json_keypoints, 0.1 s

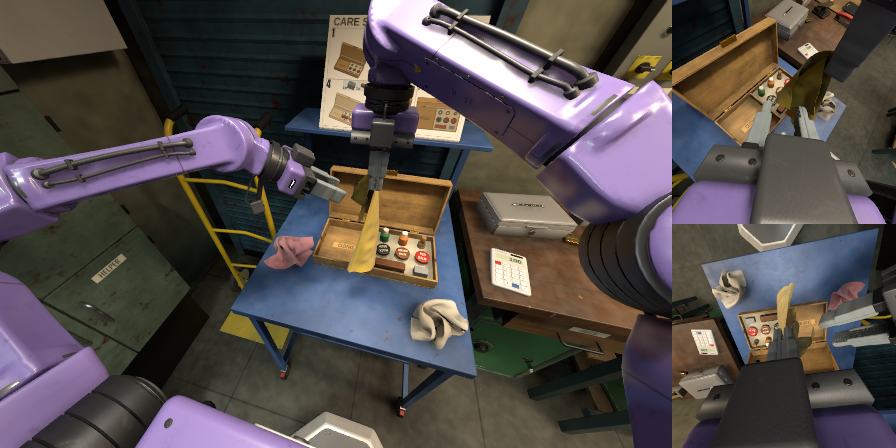R 486 48 1184, -7 -1 -100, -5 100 0, 2. L 502 131 1140, 45 -69 -57, -84 -54 0, 35. Base. Camera 129 23 1412, 69 20 -69, 27 -96 0
{"right": {"points": [494.6, 48.6, 1304.0, 486.9, 36.8, 1184.3, 485.8, 58.7, 1184.2]}, "left": {"points": [448.0, 213.4, 1209.1, 478.5, 115.9, 1140.5, 524.8, 145.9, 1140.5]}, "base": [0.0, 0.0, 0.000]}

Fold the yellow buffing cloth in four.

{"right": {"points": [493.6, 49.1, 1303.8, 485.3, 38.6, 1184.1, 485.3, 58.6, 1184.1]}, "left": {"points": [450.0, 214.0, 1207.1, 479.1, 114.7, 1140.3, 525.8, 143.9, 1140.0]}, "base": [0.1, 0.0, 0.000]}
